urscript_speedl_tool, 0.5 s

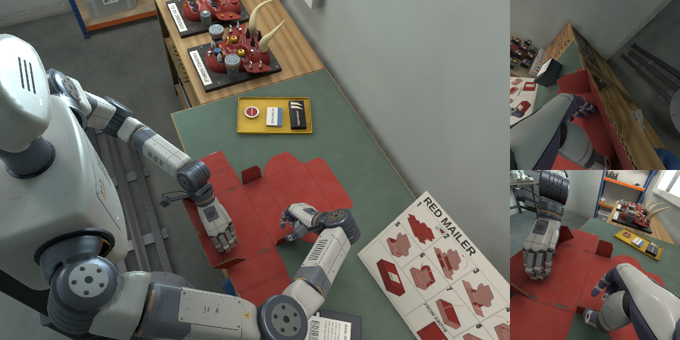R 92 1077 478, -37 92 -13, -34 -1 94, 12, tips 15 27 124, 15 66 125, 6 43 74, -10 40 66, -21 39 59. L -113 1162 503, 11 99 5, -43 0 90, 89, tips 15 5 125, 21 -99 125, 4 -99 125, -13 -100 122, -27 -97 106. Camera 1181, 0 84 54, 100 0 0

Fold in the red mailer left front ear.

speedl(in_tool([-0.013, -0.005, 0.001, 0.02, 0.04, -0.01]), a=5) # right
rq_move(223) # right
set_thumb([0.000, 0.000, 0.000]) # right
set_index([0.000, 0.000, 0.000]) # right
set_middle([0.000, 0.000, 0.000]) # right
set_ring([0.000, 0.000, 0.000]) # right
set_little([0.000, 0.000, 0.000]) # right
speedl(in_tool([0.036, 0.007, -0.005, 0.01, 0.00, 0.05]), a=5) # left
rq_move(12) # left
set_thumb([0.000, 0.004, -0.001]) # left
set_index([0.000, -0.004, 0.000]) # left
set_middle([0.000, -0.004, 0.000]) # left
set_ring([0.000, -0.003, 0.000]) # left
set_little([-0.001, -0.004, -0.001]) # left
